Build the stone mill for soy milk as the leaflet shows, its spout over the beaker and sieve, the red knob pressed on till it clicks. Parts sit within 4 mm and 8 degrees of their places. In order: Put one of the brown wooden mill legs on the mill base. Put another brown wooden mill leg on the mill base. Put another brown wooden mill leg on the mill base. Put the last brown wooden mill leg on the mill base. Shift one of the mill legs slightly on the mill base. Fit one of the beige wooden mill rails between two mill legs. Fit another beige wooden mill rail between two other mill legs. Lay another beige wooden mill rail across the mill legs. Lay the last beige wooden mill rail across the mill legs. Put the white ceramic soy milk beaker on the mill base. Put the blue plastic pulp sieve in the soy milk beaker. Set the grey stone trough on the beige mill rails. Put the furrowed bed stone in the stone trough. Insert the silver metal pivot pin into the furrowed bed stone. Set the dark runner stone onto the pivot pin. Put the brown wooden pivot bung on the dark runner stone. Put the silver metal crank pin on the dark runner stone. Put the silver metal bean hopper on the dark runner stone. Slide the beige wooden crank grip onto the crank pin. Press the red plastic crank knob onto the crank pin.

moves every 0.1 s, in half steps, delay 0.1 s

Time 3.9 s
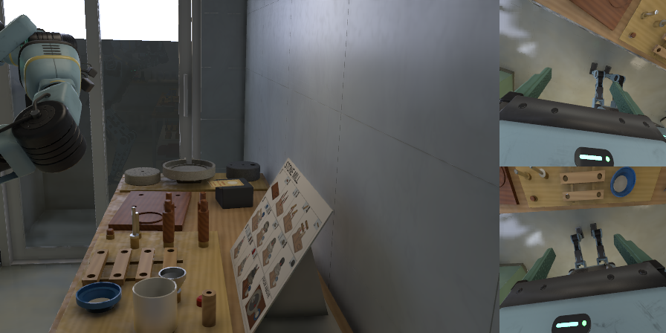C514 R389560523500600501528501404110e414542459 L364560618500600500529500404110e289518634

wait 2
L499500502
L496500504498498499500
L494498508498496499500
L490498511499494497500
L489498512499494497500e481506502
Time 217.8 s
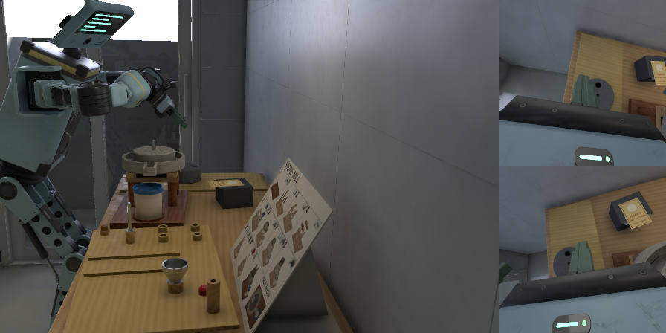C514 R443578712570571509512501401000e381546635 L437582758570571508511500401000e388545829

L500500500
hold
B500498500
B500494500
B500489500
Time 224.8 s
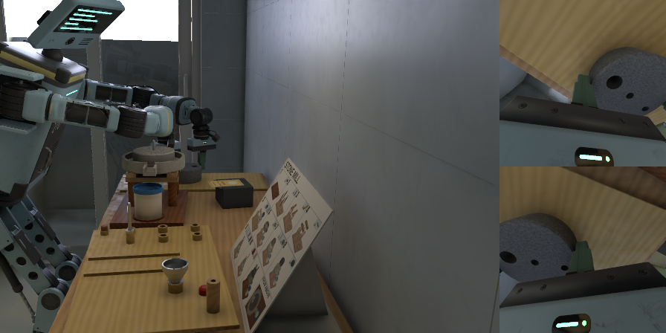C514 R422629722500600501420500441000e405565647 L454630748500600500420500440000e387562783

R508500506 L491502490
R510500508 L488500487
R515500509 L482500480
R519500511 L479500476
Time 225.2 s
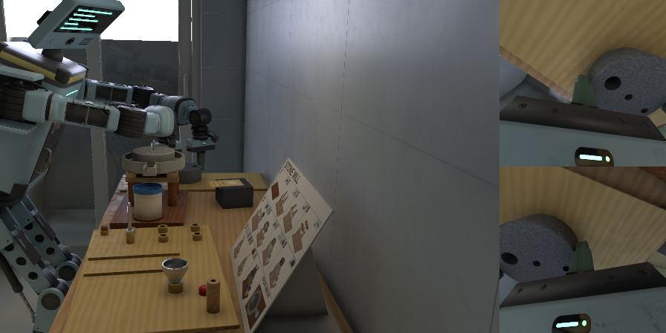C514 R423629722499600500420499440000e405565648 L454630748501600501420502440000e387561784

L479500474
L479500474497504505500
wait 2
R522492513 L481492474
R522482513 L481482474
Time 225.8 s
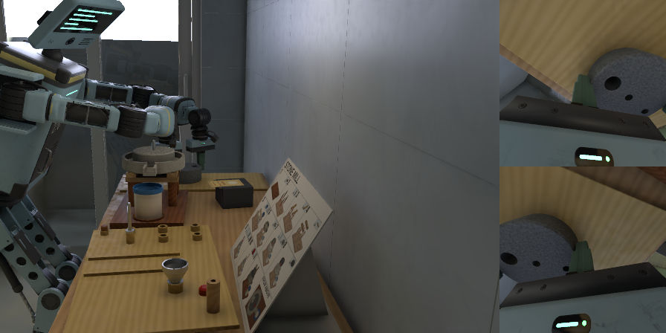C514 R423629722498600499420498440000e405565648 L454630748502600502420503440000e387561784

R522466513 L483466473
R521446509503500495500 L480452470497502505500
R519430495503494495500 L474438461495496505500
R519422479505488495500 L466430455495488505500
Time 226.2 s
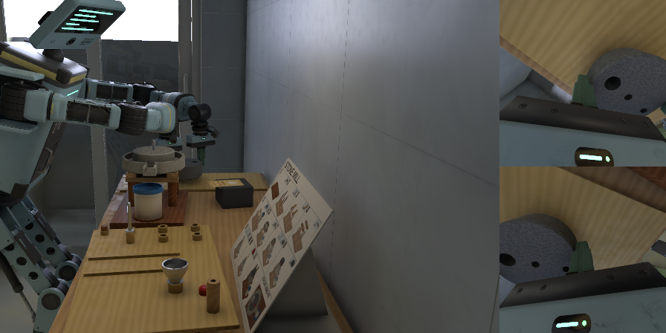C514 R423624722497600498421497439000e405563648 L454624748502600502421503439000e387559785

R521416468505482495500 L462424448495482505500
R519412462505478495500 L461420444495480505500e504460499
R517410463505478495500 L462418440495482505500e505456495
R518408464505478497500 L458416441495480503500
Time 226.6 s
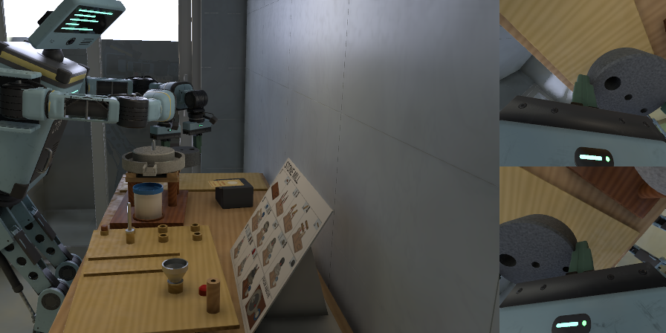C514 R423609712498600498430497428000e409556639 L450610742502600503431503428000e387552786

R516408465505478497500 L460414440495480503500
R515408469505478497500 L460414440495480503500
R515412469505474497500 L459418438495478503500
R515418471505474497500 L460424440494478501500
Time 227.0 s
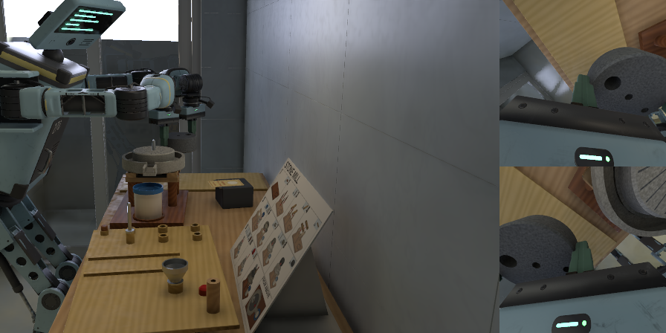C514 R424593701498600498444497417000e410548628 L445594736501600503445503416000e388544785

R513428478505480497500 L464434441494484501500
R507442486505488497500 L469446444494492501500e505470480
R504456484507490496500 L472458439494496501500e505474478
R505462480507488496500e495466472 L469464436494492501500
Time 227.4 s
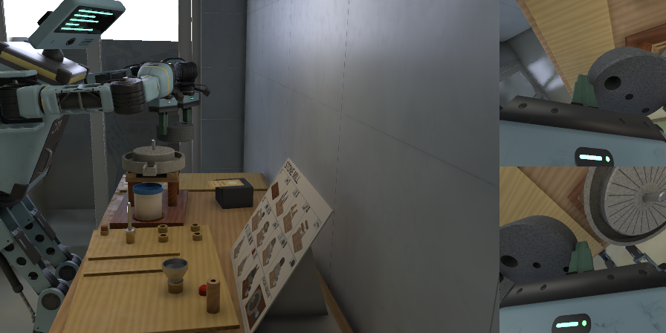C514 R424582692499600498455497411000e410542620 L441583730500600502457502410000e388538783

R508464473506480499500e493464467 L464468433494484501500
R511460470506470499500e492466467 L458464432496476499500
R512458466506466499500e492480463 L452460428496470499500
R511454462506464499500e490482461 L453456423494468500500
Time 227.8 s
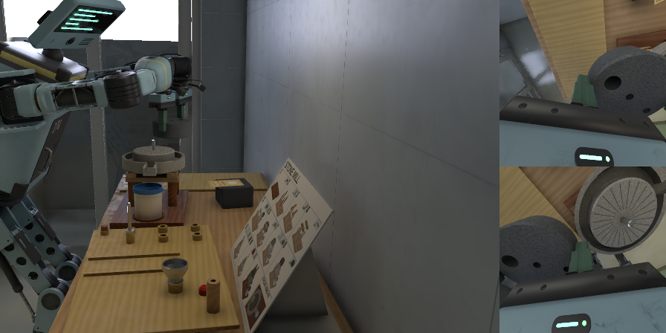C514 R426577682499600498471498404000e409536611 L436578722500600503473503404000e389535780

R509458465506464499500e489478464 L453460421494468500500
R511456472506464499500e486466471 L458456426493470498500
R503468479504472501500e490480476 L462470431494476500500
R499468482506480499500e490484478 L471466435495484497500
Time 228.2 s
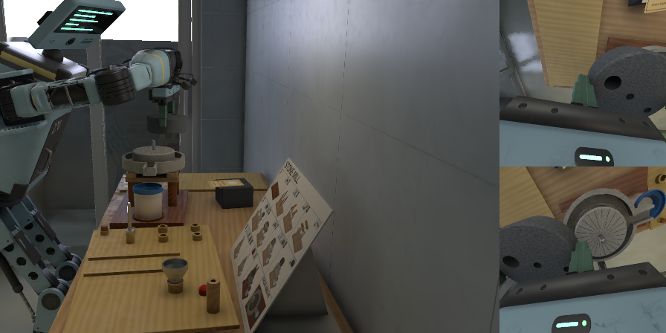C514 R428571670499600498496498400000e406532601 L428572712499600502497502400000e390531776

R495476481506486499500e489492472 L475474434495490497500
R493482479506486499500 L476482432493492498500
R497488480504480501500 L473488435494484500500
R504490483504470501500e491494482 L468488434496474499500
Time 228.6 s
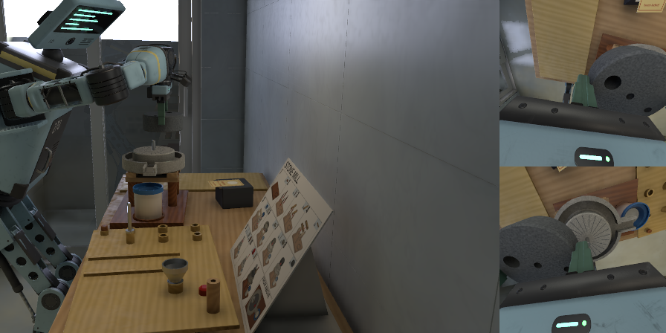C514 R428568662500600498507498400000e403531593 L424570702499600502508502400000e391528770

R507486478504464501500e486482477 L465486428495470497500
R501486473504462501500e482484470 L463488421495468495500
R500488467504462501500 L462488417495466495500
R497488466504464501500 L466488416495466497500
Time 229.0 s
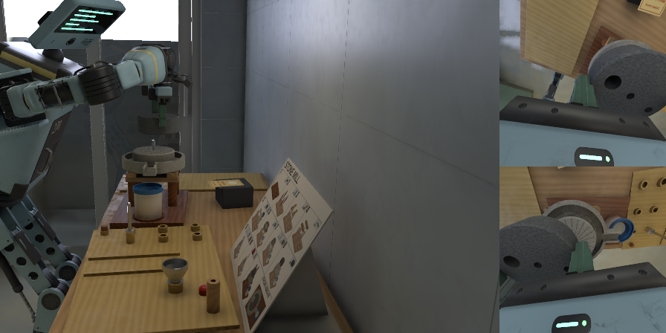C514 R430568652500600498531498405000e399530586 L417570691499600503532503405000e392527762

R497490474504468501500 L473490426495470497500
R496490485504474501500 L481492441495476497500
R493494498504484501500 L490496459495486497500e499488471
R491498506 L495498474
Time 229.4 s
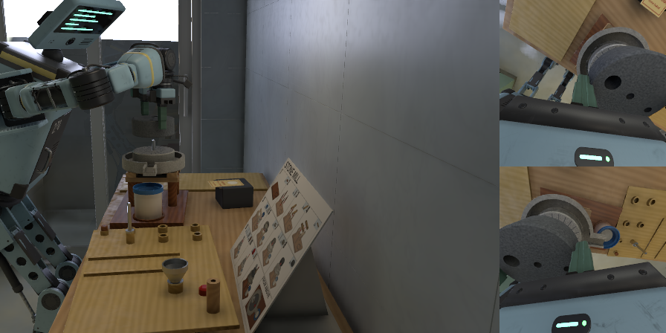C514 R432569644501600499549499413000e396532580 L411570679498600502550503414000e393525752

L502496485
hold
R489488515
L503488487
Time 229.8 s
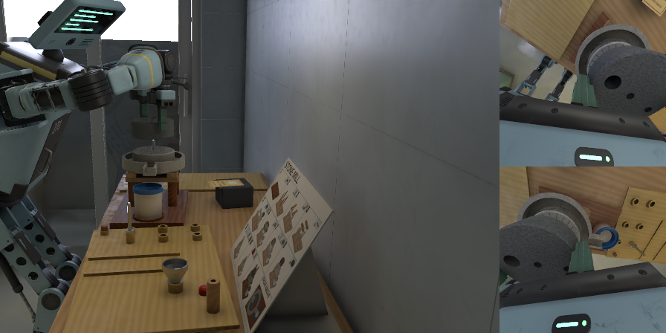C514 R432570644501600499550499414000e396533578 L411572678499600502551502414000e393525751

hold
R489488519 L504488484
R488488524 L508488482
hold
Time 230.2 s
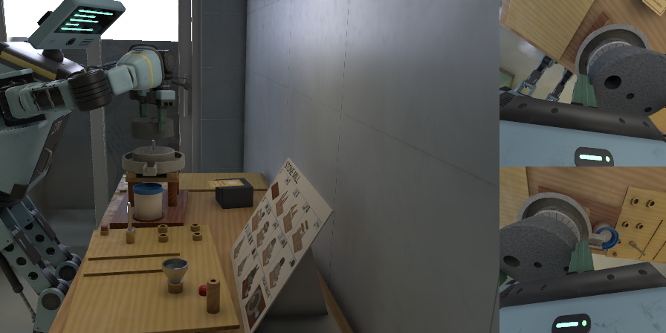C514 R431570643501600498550498413000e396533578 L411572678498600502551503414000e393525750

R486488524
R486494524505500503500 L510492483495504497500
R485500522507502502500 L510496483497506497500
R486502524507502502500 L512500482497506497500
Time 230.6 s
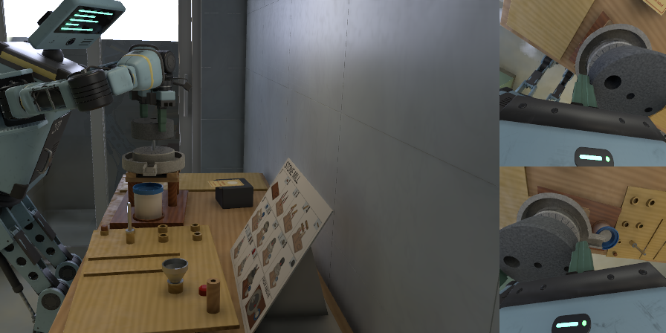C514 R432571643501600498549498413000e396534578 L411572678498600503550503413000e393525750

R485502522507502502500 L510502481
R486502524 L508502482
R486502526 L508500482495502497500
R486500526 L508498482
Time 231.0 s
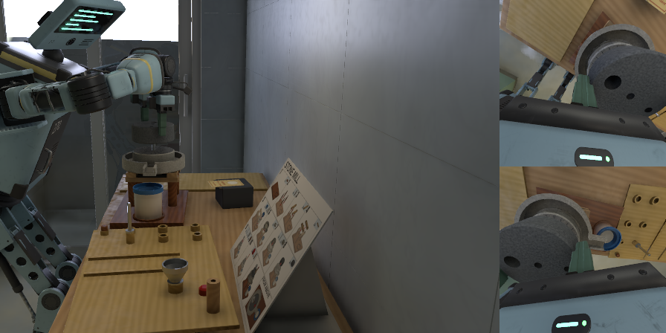C514 R432574643500600499547499412000e395535577 L412575678498600504549504413000e393527750

R486498524 L507496480
hold
L505490480
hold
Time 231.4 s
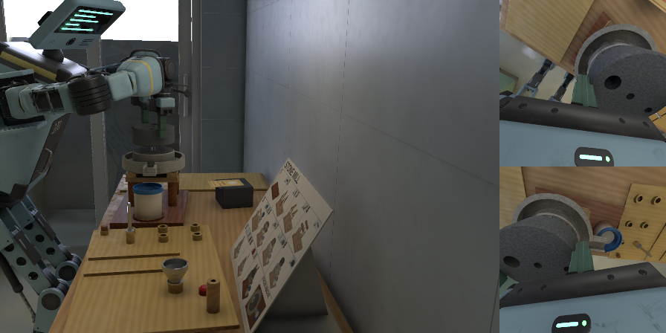C514 R432576643500600499547499412000e395536577 L412577678497600504548505413000e394528750

R486488526
hold
R486494524 L507494480
R486502524 L507500480
R486510524 L507508478
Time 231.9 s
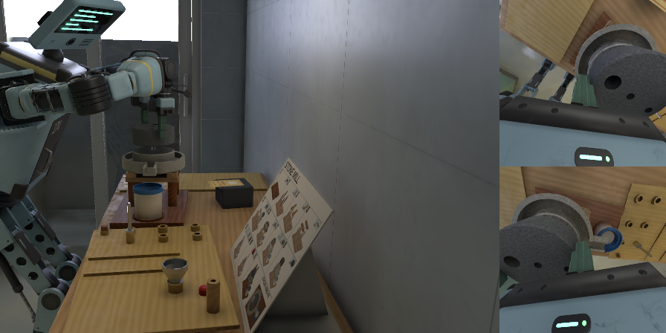C514 R432576643500600499547499412000e395537577 L412577678497600504548505413000e394528750

R486514524 L507512478
R486512524 L507510480
R486504526 L507504480
R486498526 L507500480
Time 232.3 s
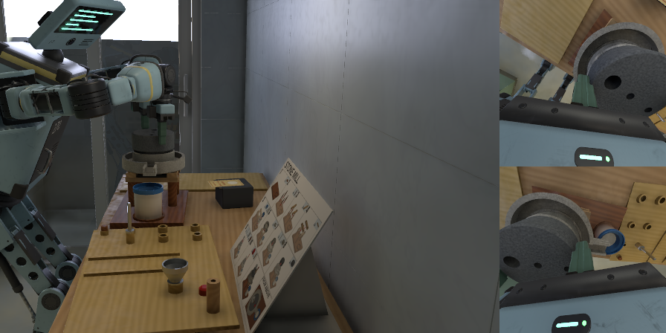C514 R432581643500600499547499412000e395539576 L412582678497600504548505413000e394531750

R484498527 L505498480
hold
hold
R489496519 L506494484
R491496515 L503494489
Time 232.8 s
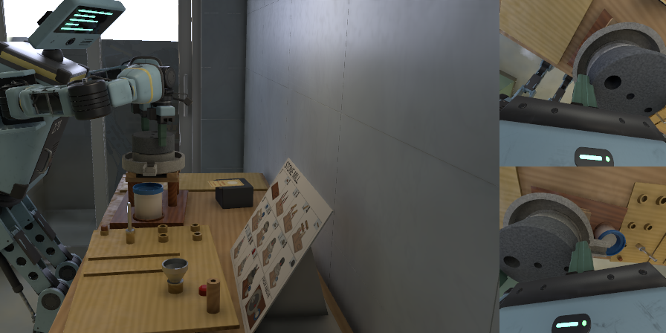C514 R432583643500600499547499412000e395540576 L412583678498600504548504413000e395532750

R496496507e498492499 L502494493
R498496500 L502494500
R501494498 L499494502
R502494493 L497494505
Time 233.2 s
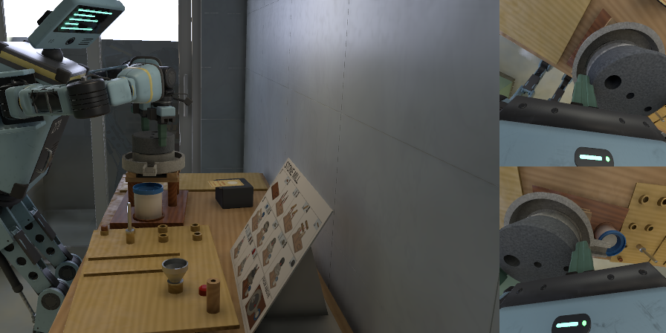C514 R432582643500600501548501412000e395539576 L412583678499600502548502412000e394531751

R504488493 L498486507
R503478495 L498476507
R501472498 L499472504
R500470500 L499468504
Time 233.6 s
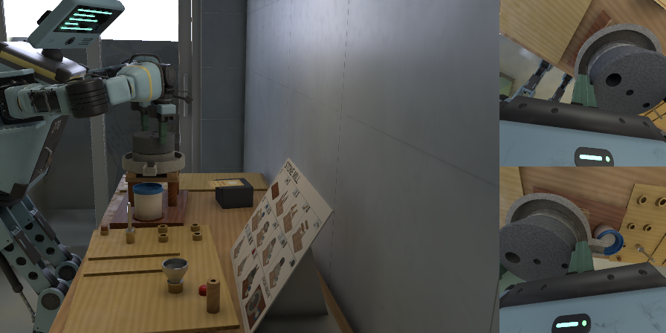C514 R432580642500600502548502412000e394538575 L412580679499600502548502412000e394530753

R500460500 L497460513500502500500
R500450500 L492458531500504500500
R500456500 L486470559500508500500e490482556
R500470502 L483486585500510500500e485490585
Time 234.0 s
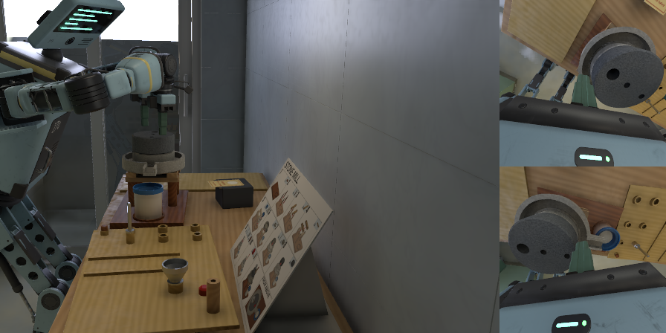C514 R432571641500600502548502412000e394535576 L411573682499600501547502412000e393527756

R500486502 L478498601500510500500
L478498605500512500500
L476502605500512502500
R500500498 L476502605500512502500
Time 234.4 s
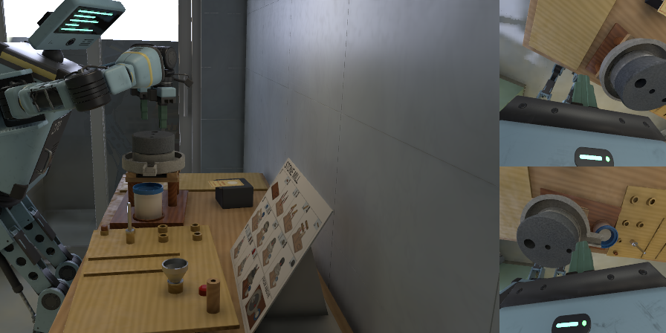C514 R432567642500600502548502412000e395533577 L406571703500600501539501408000e389526776

L478502605500512500500
L478502605500512500500e442512596
L476502605500514502500e436512589
L476500605500514502500e429516586
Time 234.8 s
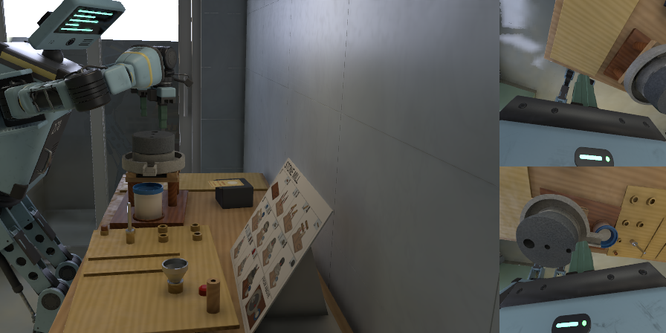C514 R432567641500600502548502412000e395533577 L401571725500600500531500405000e378530797

L478502605500512502500e425520579
L478500605502512500500
L478500605502512500500
L477502603500512502500
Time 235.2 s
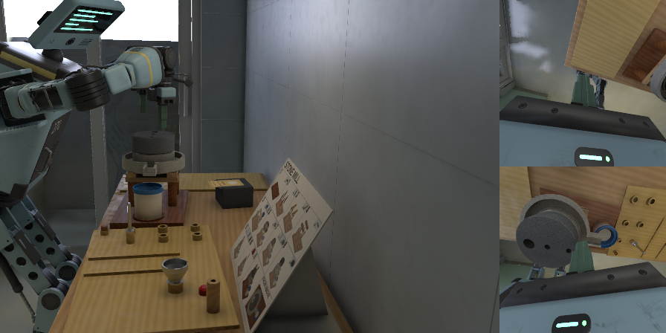C514 R432567641500600502548502412000e395533577 L396571748500600500521500402000e362534815

L479502596500510502500
L483502585500510500500
L487500561
L491500537502504500500
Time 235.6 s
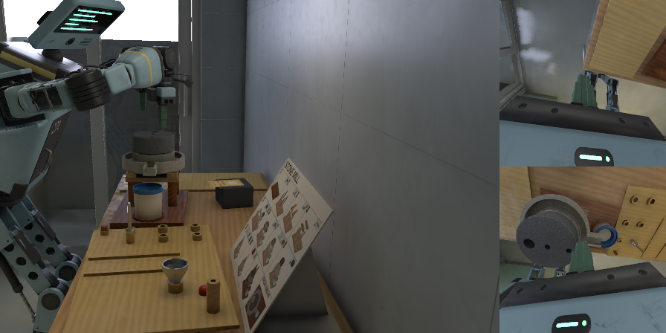C514 R432567642500600502548502412000e395533577 L391572769500600500513500401000e344539826

L496500517
hold
hold
hold
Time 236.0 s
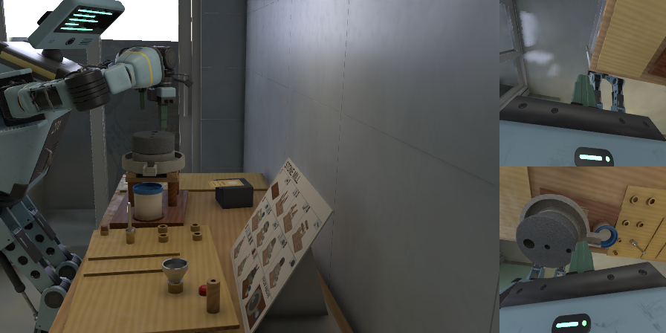C514 R432567641500600502548502412000e395533577 L390572774500600500511500401000e339540827

B500499500
B500494500
B500488500
B500482500
B500476500
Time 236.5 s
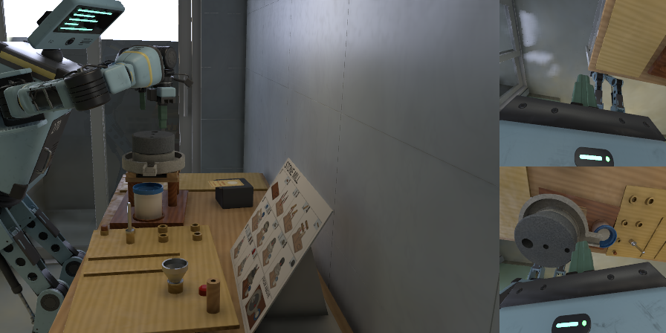C514 R432567640500600501548501412000e395533575 L390572773500600500511500401000e340540825

B500471500
B500468500
B500466499
R500500500 B499465499
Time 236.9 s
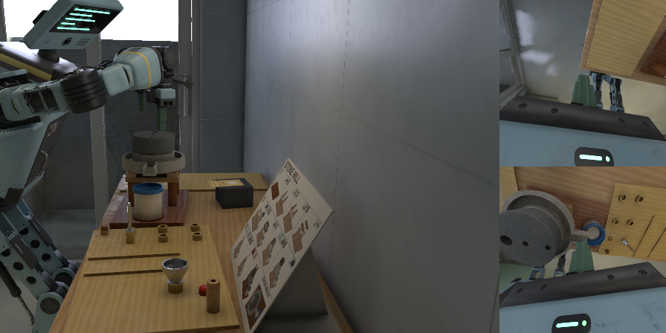C514 R434567627500600502548502412000e396533563 L391572760500600500511500401000e341540813

B499466500
B500467500
B500469500
B500473500
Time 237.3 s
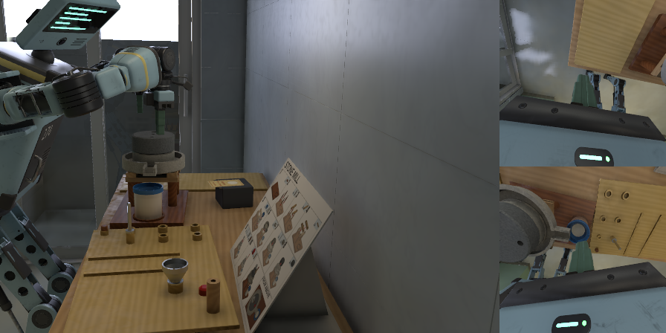C514 R435567612500600502548502412000e398533548 L393572745500600500511500401000e343540798

B500478500
B500483500
B500489500
hold
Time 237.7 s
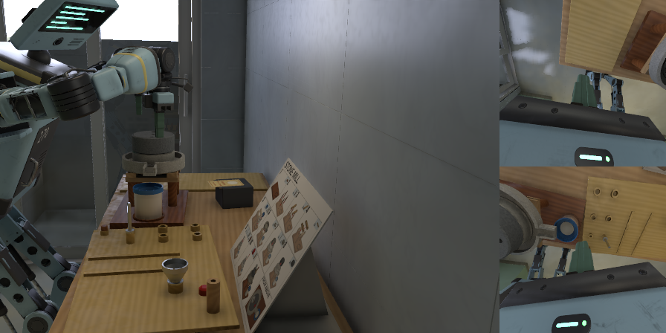C514 R436567602500600502548502412000e399533538 L394572735500600501511501401000e344540788

hold
hold
hold
hold
